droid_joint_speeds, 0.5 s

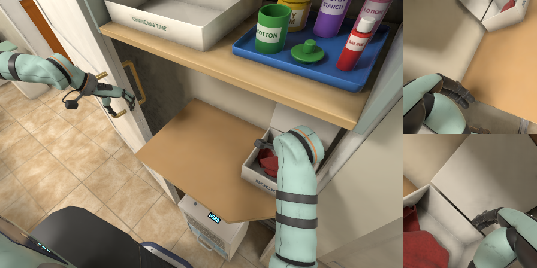R joints 27 44 1 102 62 -104 61, 534 -396 984, 5 -1 -100, 96 -27 5, 81, tips 13 -16 100, 18 95 101, 3 96 102. L joints 85 71 -81 120 86 -54 50, 463 138 1034, 0 0 -100, -76 65 0, 42, tips 12 -12 105, 17 -67 105, 3 -67 105. Torso joints 294. Base. Camera 153 -346 1511, 53 33 -78, 44 -89 -9

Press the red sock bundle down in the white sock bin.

[-0.10, -0.11, -0.17, -0.20, -0.32, 0.31, -0.15, 0.00, 0.000, 0.000, 0.000, 0.000, 0.000, 0.000, 0.000, 0.000, 0.000, 0.00, 0.00, 0.00, 0.00, 0.00, 0.00, 0.00, 0.48, 0.000, 0.000, 0.000, 0.000, 0.000, 0.000, 0.000, 0.000, 0.000, 0.000, 0.000, 0.000, 0.000]
